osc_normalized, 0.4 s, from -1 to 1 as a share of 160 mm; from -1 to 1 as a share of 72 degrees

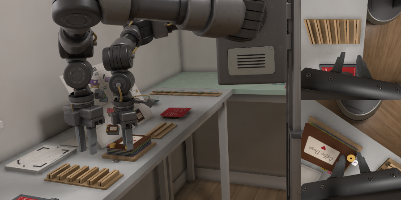R 442 52 50, 0 0 -100, -53 85 0, 32. L 483 280 123, 0 0 -100, -90 44 0, 32. Base. Camera 42 1255 499, 24 -94 -24, -97 -23 -8

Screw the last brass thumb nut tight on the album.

[-0.003, -0.021, 0.056, 0.000, 0.000, 0.014, -0.28, 0.000, 0.000, 0.000, 0.000, 0.000, 0.000, 0.41, 0.000, 0.000, 0.000]
